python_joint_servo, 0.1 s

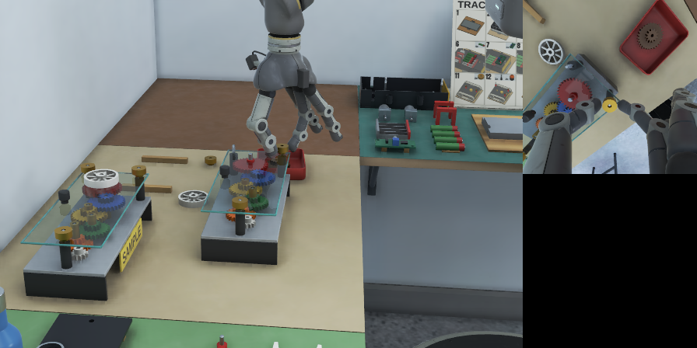R joints -40 56 -35 113 53 37 87, 529 85 115, 0 0 -100, -72 -69 0, 28, tips 0 -27 176, 30 110 169, 0 24 179, -30 109 169. Torso joints 899. Base. Camera 400 1452 603, 11 -92 -37, -99 -13 1
arm.servo_j([-0.700, 0.976, -0.606, 1.977, 0.924, 0.652, 1.522])
arm.gripper.move(0.028)
arm.move_thumb(0.000, -0.027, 0.176)
arm.move_index(0.030, 0.110, 0.169)
arm.move_middle(0.000, 0.024, 0.179)
arm.move_ring(-0.030, 0.109, 0.169)
torso.move(0.899)
base.move(0.000, 0.000, 0.000)

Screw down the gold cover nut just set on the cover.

arm.servo_j([-0.605, 0.927, -0.494, 1.977, 0.802, 0.565, 1.135])
arm.gripper.move(0.031)
arm.move_thumb(0.000, -0.029, 0.176)
arm.move_index(0.030, 0.109, 0.170)
arm.move_middle(0.000, 0.025, 0.179)
arm.move_ring(-0.030, 0.108, 0.169)
